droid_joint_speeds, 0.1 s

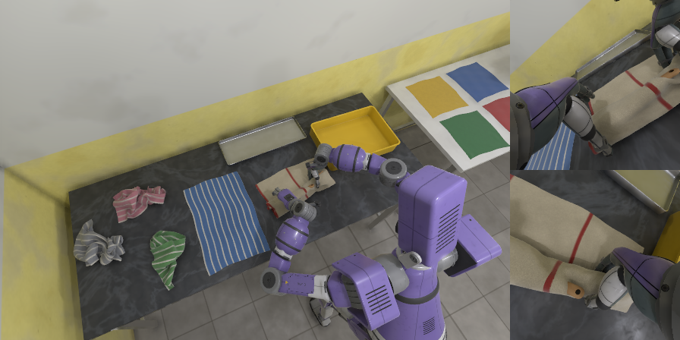R joints 110 3 -105 46 -82 76 -132, 561 8 43, -62 6 -78, 78 -7 -62, 43, tips 15 20 124, 21 78 126, 4 78 125, -13 80 122. L joints 56 46 -38 124 20 -87 56, 513 204 89, 13 2 -99, -98 -16 -13, 96, tips 15 11 123, 21 -104 125, 4 -104 126, -12 -105 121. Torso joints 429. Base. Camera 98 532 1308, 45 -19 -87, -38 -92 0

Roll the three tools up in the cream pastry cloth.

[0.26, 0.18, -0.10, 0.64, -0.28, -0.16, 0.40, 0.31, -0.003, 0.013, 0.001, -0.003, 0.014, -0.008, 0.000, 0.000, 0.000, 0.000, 0.020, -0.001, -0.13, 0.11, 0.01, 0.16, -0.11, 0.13, 0.03, 0.00, 0.000, 0.000, 0.000, 0.000, 0.000, 0.000, 0.000, 0.000, 0.000, 0.000, 0.000, 0.000, 0.000, 0.000, 0.000, 0.00]
